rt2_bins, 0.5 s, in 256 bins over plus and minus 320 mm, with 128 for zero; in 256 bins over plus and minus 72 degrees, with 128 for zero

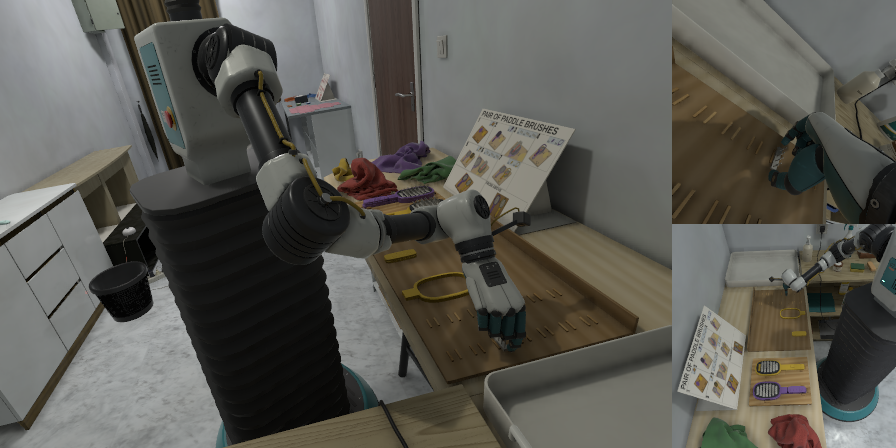R 214 -575 32, 0 0 -100, -43 -90 0, 27, tips 15 17 124, 15 76 125, 6 43 74, -10 41 66, -21 39 60. Base. Camera -270 -858 525, 48 77 -42, 80 -58 -14

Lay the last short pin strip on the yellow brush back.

0 127 128 128 128 128 128 204 128 130 128 128 126 128 128 128 128 128 128 128 128 128 128 128 128 128
